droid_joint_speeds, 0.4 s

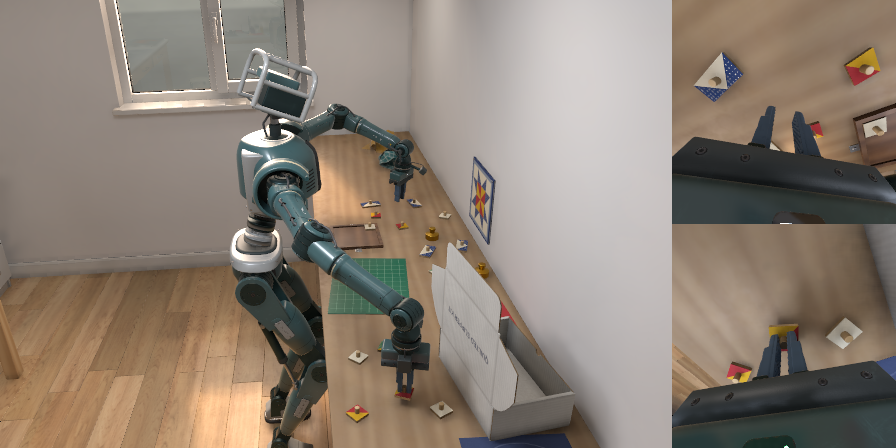R joints 86 79 -115 42 -68 71 -116, 331 -729 42, -1 0 -100, 97 -25 -1, 11. L joints 99 53 -118 87 -84 74 -8, 488 341 72, -6 5 -100, -64 -77 0, 25. Torso joints 403. Base. Camera 126 -1837 1026, 4 90 -44, 100 -6 -3

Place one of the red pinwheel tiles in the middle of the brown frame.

[0.36, 0.49, 0.17, 1.22, -0.67, 0.19, 1.07, 1.00, -0.15, -0.20, 0.03, -0.98, 0.32, -0.07, -0.49, 0.77, -0.007, 0.000, 0.000, 0.000]
